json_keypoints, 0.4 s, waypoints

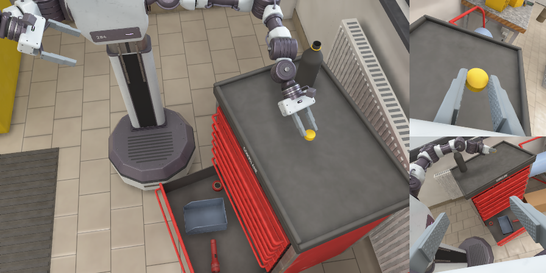R 372 -82 1402, 5 85 -52, 100 -8 -4, 104. L 602 627 1122, 82 30 -50, 34 -94 0, 33. Camera 1189 203 2186, -51 6 -86, 14 99 -1
{"right": {"points": [365.8, -184.9, 1463.7, 310.4, -77.2, 1403.9, 433.8, -87.6, 1399.4]}, "left": {"points": [503.7, 591.8, 1181.8, 610.7, 602.4, 1122.3, 592.5, 652.4, 1122.3]}}

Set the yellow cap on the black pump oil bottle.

{"right": {"points": [365.6, -185.2, 1463.5, 310.4, -77.4, 1403.8, 433.9, -87.9, 1399.4]}, "left": {"points": [373.7, 594.7, 1234.0, 466.2, 643.1, 1174.1, 455.3, 659.8, 1174.0]}}
